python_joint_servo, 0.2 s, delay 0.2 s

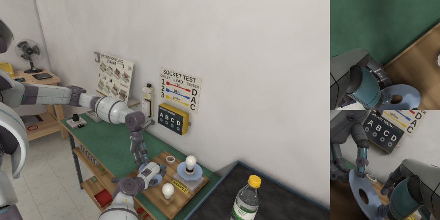R joints 27 49 -44 124 -25 -44 70, 616 -148 42, 56 13 -82, 80 16 58, 24, tips 21 36 153, 30 80 155, 6 81 155. L joints 84 34 -83 105 78 -77 160, 604 -47 57, -6 -77 -63, 11 -64 76, 10, tips 22 -43 153, 34 -74 154, 9 -74 154. Torso joints 498. Base. Camera 190 -689 772, 57 69 -45, 78 -62 4
right.servo_j([0.479, 0.848, -0.760, 2.166, -0.433, -0.776, 1.229])
right.gripper.move(0.024)
right.move_thumb(0.021, 0.036, 0.153)
right.move_index(0.030, 0.080, 0.155)
right.move_middle(0.006, 0.081, 0.155)
left.servo_j([1.466, 0.598, -1.456, 1.828, 1.359, -1.343, 2.796])
left.gripper.move(0.010)
left.move_thumb(0.022, -0.043, 0.153)
left.move_index(0.034, -0.074, 0.154)
left.move_middle(0.009, -0.074, 0.154)
torso.move(0.498)
base.move(0.000, 0.000, 0.000)

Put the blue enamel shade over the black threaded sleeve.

right.servo_j([0.478, 0.846, -0.761, 2.161, -0.436, -0.774, 1.229])
right.gripper.move(0.031)
right.move_thumb(0.021, 0.030, 0.155)
right.move_index(0.030, 0.081, 0.155)
right.move_middle(0.006, 0.080, 0.155)
left.servo_j([1.467, 0.598, -1.455, 1.828, 1.360, -1.344, 2.796])
left.gripper.move(0.000)
left.move_thumb(0.022, -0.048, 0.153)
left.move_index(0.034, -0.067, 0.154)
left.move_middle(0.009, -0.068, 0.154)
